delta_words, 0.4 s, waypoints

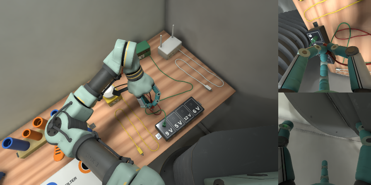R 477 1166 -42, -1 99 12, -40 -11 91, 142, tips 0 -82 147, 71 41 147, -71 41 147. L -28 625 235, 26 90 -35, -66 43 61, 4, tips 0 14 146, 2 -1 143, -11 -9 146. Camera 1539, -10 90 42, 99 11 0

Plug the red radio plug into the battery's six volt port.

R right 0 L right 72 up 51 away 11 tipaway 20 cw 24 tipright 11 close 4t500491495i494503495m511509493
